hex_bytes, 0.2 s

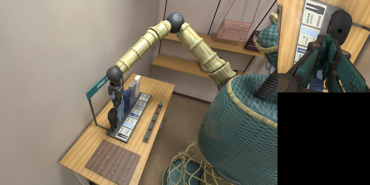R -116 677 640, 0 100 0, -92 0 39, 7. Camera 963, 2 67 74, 100 -4 0

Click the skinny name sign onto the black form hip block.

9148E1835800800800FFF
